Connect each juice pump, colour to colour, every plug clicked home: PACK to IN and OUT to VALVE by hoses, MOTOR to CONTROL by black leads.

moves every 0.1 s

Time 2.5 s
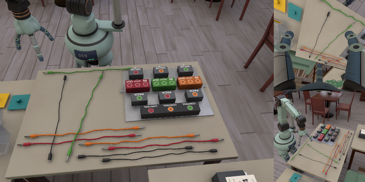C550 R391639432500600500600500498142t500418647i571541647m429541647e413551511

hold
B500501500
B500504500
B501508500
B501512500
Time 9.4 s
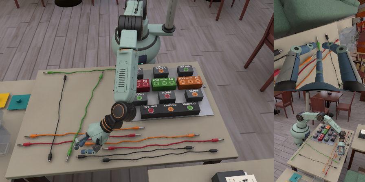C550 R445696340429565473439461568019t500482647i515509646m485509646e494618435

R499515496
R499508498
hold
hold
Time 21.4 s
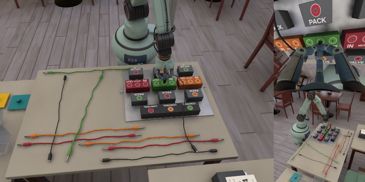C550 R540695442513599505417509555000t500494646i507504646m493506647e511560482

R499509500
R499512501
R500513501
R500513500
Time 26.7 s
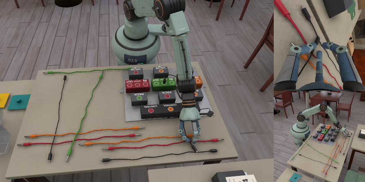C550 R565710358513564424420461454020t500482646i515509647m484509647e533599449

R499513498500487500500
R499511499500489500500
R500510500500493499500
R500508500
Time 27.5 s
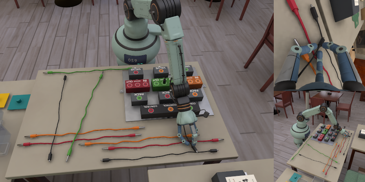C550 R566714357523564427427463443018t500485646i515509647m484510647e529602446

Rt500502501i495497499m505496499
R499505501t500503501i495497500
R499504502t500504501i495497500m504496500
R500504502t500504501i495498500m504495500
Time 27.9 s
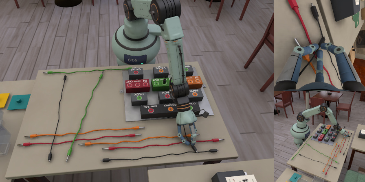C550 R565714358523565427427462443009t500490646i510506647m489509647e529602446

R501504501t500504501i495497500m504495500
R501504501t500505500i495497499m504495499
Rt500505500i495497500m505495499
R500503500t500506499i495497499m505494499
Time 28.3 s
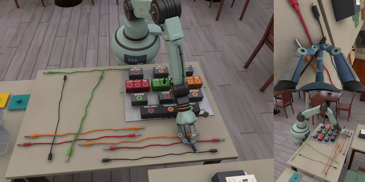C550 R565715358523565427427462443001t500494648i507505648m491508648e529602446

R500502500t500506499i494496499m505494499
R500498500t500506497i493495496m506494496
R501494500t500512494i486491491m513490491
R501490500t500510495i488492493m511491493
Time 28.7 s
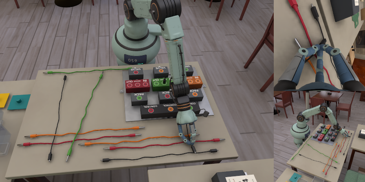C550 R566713358523565427427462443000t500495648i504505648m493507648e529601446

R500488500i490493494
R500484500t500510495i490492493
R500482499t500511494i488491492m512491492
R500489500
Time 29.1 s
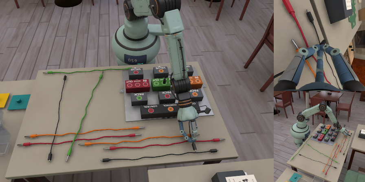C550 R566706358523564427427462443000t500495648i504505648m493507648e528596449

R500496500
hold
hold
hold
R501491507506501497500
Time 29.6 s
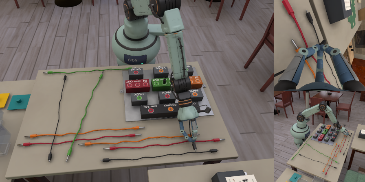C550 R566706359523565428427463443000t500495648i504505648m493507648e528596449

R501481514513503495500
R501473518519504493500t500512494i487490492m513490492
R503471521524505491500t500513493i485489490m515489490
R503469523527507491500t500515492i483488488m517488488
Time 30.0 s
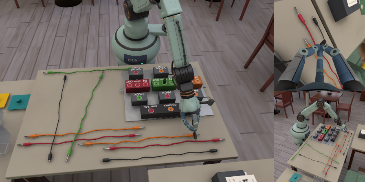C550 R567694368527581448420490441000t500495648i504505648m493506648e524585455

R503467525529507492500t500517490i482487486m519487486
R502467526530507494500t500518489i480486484m521486485
R503470527531507495500t500520488i478485482m523485483
R503474530532506497500
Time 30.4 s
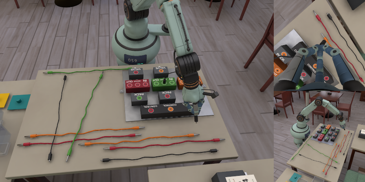C550 R568681381531594485414521453000t500495648i504505648m493506648e520579459

R504479532533504499500
R504487533533503502500
R504497532532502504500
R504509525529501505500
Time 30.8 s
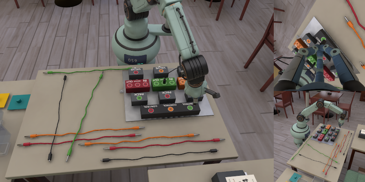C550 R569677396528592528411536470000t500495648i504505648m493506648e522585454

R503519515525501506500
R502525508519501505500
R501525503512500503500t500517490i481486485m520486486
R500521502506500501500t500512494i487490491m514490491
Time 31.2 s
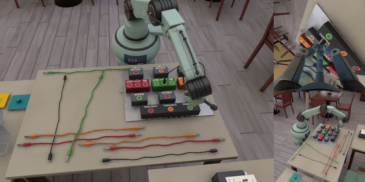C550 R570687399522584549409536480000t500495648i504505648m493506648e526602445

R500515501t500511494i489491492m512491492
R500508500
hold
hold
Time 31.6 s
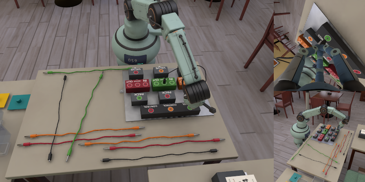C550 R570689399522584550409536480000t500495648i504505648m493506648e527605443

hold
hold
hold
hold
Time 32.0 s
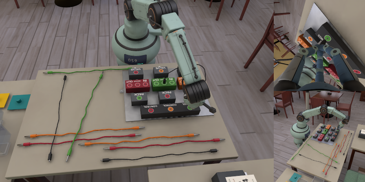C550 R570689399522584549409536480000t500495648i504505648m493506648e527605443

hold
hold
R499502499
R498504498
R499505498
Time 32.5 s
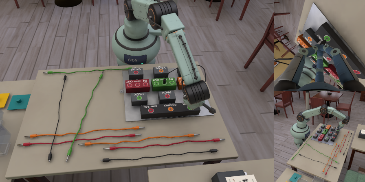C550 R569690399522584549409536480000t500495648i504505648m493506648e526606443

R500504499
R500503500
R500503500
R500503500
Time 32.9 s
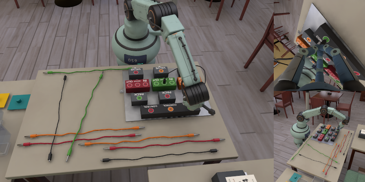C550 R569692399522584549409536480000t500495648i504505648m493506648e527607443

R500502500
R500502500
R499503501
R500504500
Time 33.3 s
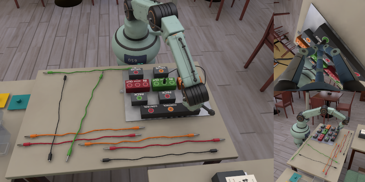C550 R569693399522584549409536480000t500495648i504505648m493506648e527607442

R500504500t500509495i491492494m509492494
hold
hold
R501502502493500504500
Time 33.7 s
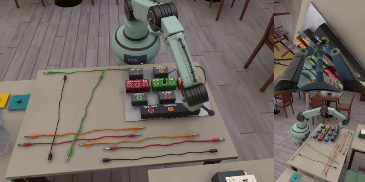C550 R569693399523584549409536480000t500494648i504505648m493506648e527608442

R502501503485500507500
R503500504482500508500t500510496
R502500504482500508500
R502500504482500508500
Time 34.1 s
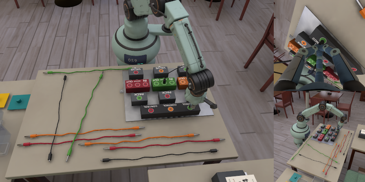C550 R570693399514594531406523475000t500494648i503504647m492505648e529593451

R502500504483499508500
R502501503490499505500
R501502501496500502500t500510495m511494494
Rt500511494i489492493m512493493
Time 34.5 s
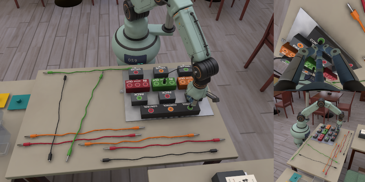C550 R570693400506599513405510471000t500494648i504505648m492505648e530586457

Rt500510495i491493494m510494494
Ri490492494m511493494
Rt500511494i489491493m512493493
Rt500512494i488491492m513492492
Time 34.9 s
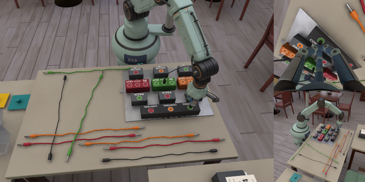C550 R570693400506599513405509471000t500494648i504505648m492505648e530586457

Rt500513493i487490491m514491491
Rt500514492i486489490m515491490
Rt500515492i485489489m516490490
R500505500i484489489m517490490
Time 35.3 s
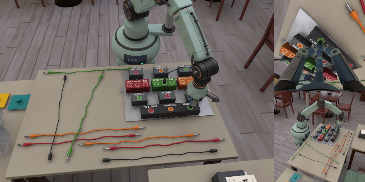C550 R570693400506599513405509471000t500494648i504505648m492505648e530586457

R500509500
R499513500t500513493i488490491m514492492
R499515499t500510495i491492494m510494494
R500517500
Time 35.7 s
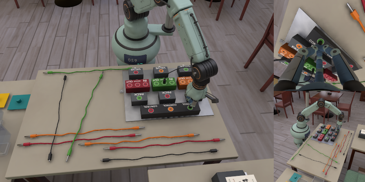C550 R570695400506599513405510471000t500495648i503505647m493505647e530587456

R500517500i492492495m510494495
R500517500
hold
Rt500509496
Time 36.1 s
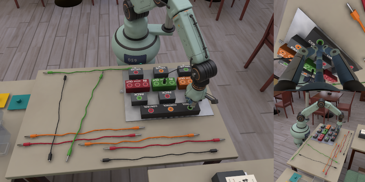C550 R570695400506599512405510471000t500495648i502504647m492505647e530588455

hold
hold
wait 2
R501512501t500508496i494494496m510494496
R501508501t500502497i500497497m505497497
